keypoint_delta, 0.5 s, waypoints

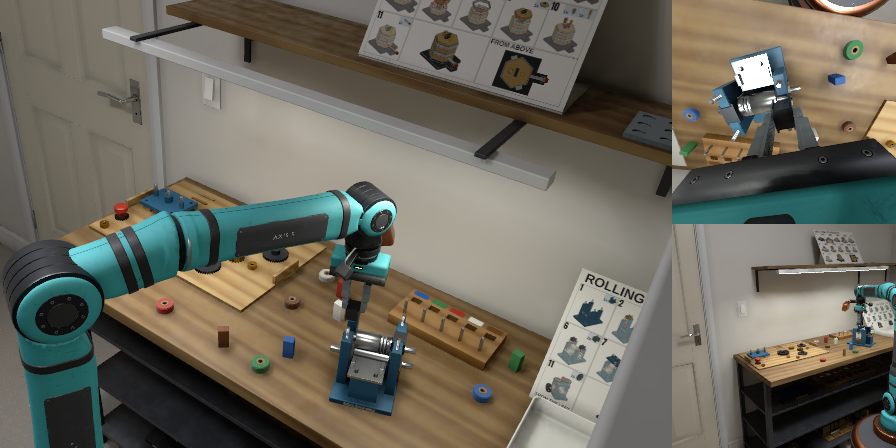R 112 820 1011, 0 100 0, -97 0 23, 27. Base. Camera 1014, 5 53 85, 100 -9 0

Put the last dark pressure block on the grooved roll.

R496522501476500506528501494 B500500500
